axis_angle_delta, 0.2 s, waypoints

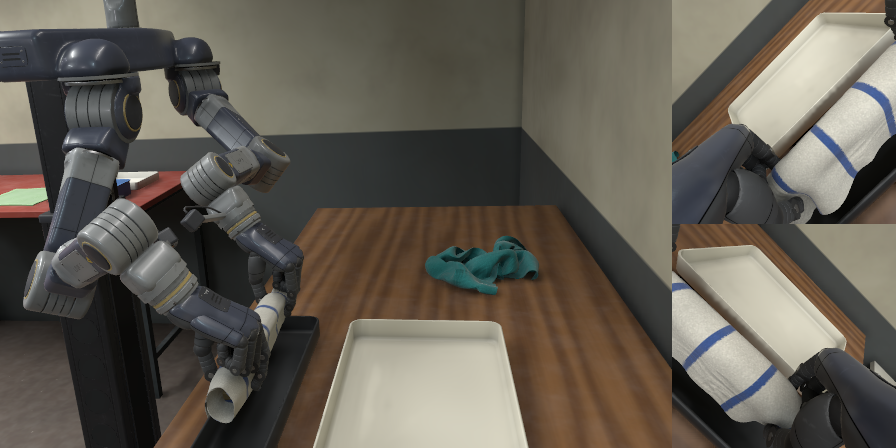R 384 -531 942, 0 0 -100, 98 19 0, 18, tips 16 25 124, 15 71 126, 6 45 63, -10 43 56, -22 42 51. L 384 -305 941, 0 0 -100, -98 19 0, 10, tips 17 -28 125, 15 -60 126, 7 -45 63, -11 -43 56, -22 -42 51. Base. Camera 639 -1202 1351, -16 95 -28, 99 15 -6

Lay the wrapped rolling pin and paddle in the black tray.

right position: 0.0 0.1 0.0; rotation: -0.87 0.48 0.10 0.1; gripper: 0.3; thumb: 0.0 1.8 -0.5; index: 0.3 -1.8 -0.5; middle: 0.0 0.0 0.0; ring: 0.0 0.0 0.0; little: 0.0 0.0 0.0
left position: 0.1 0.1 0.1; rotation: -0.95 0.22 0.23 0.1; gripper: 0.0; thumb: 0.0 -1.9 -0.5; index: 0.3 1.9 -0.7; middle: 0.0 0.0 0.0; ring: 0.0 0.0 0.0; little: 0.1 0.0 0.0
base: 0.0 0.0 0.0
